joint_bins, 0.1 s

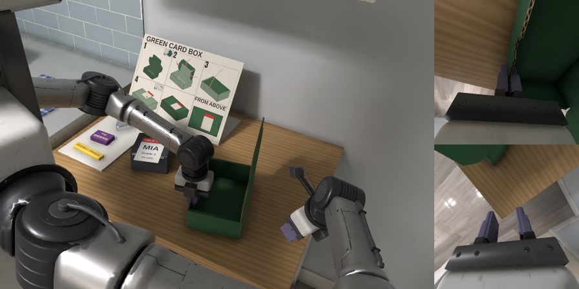R joints 76 67 -89 102 100 -63 -49, 500 -331 172, 7 40 -91, 98 -17 0, 36. L joints 67 12 -94 89 67 -81 111, 465 -31 52, 0 0 -100, 52 -86 0, 3. Torso joints 436. Base. Camera -54 -564 838, 59 52 -62, 70 -71 7

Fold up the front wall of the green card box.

128 128 128 128 128 128 128 99 127 122 128 124 128 126 153 0 128 128 128 128
